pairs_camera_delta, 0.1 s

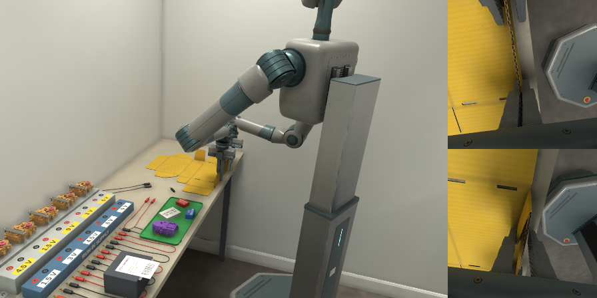R 12 102 1973, -17 99 2, 96 17 -24, 21. L -20 146 1867, -8 92 37, 96 17 -23, 3. Base. Camera 860, 7 -92 -38

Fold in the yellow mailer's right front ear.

R: position x=-6 y=+9 z=-21 rotation rx=-3.2 ry=-0.7 rz=+0.9 grip=-1 | L: position x=+0 y=+1 z=+1 rotation rx=+0.2 ry=+0.0 rz=-0.2 grip=-2 | base forward=+0 left=+0 turn_left=+0.0
